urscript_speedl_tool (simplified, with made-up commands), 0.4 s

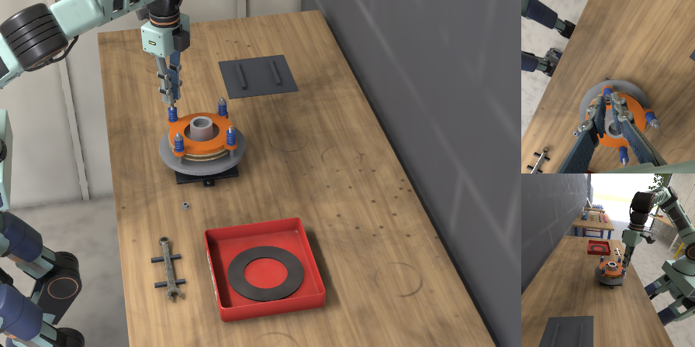R -207 1071 1611, -1 100 1, 54 0 84, 12. Base. Camera 1231, 0 63 78, 100 1 0

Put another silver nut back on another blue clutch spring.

speedl(in_tool([0.000, 0.000, 0.005, 0.00, 0.00, 0.00]), a=5)
rq_move(240)
set_base([0.000, 0.000, 0.000])
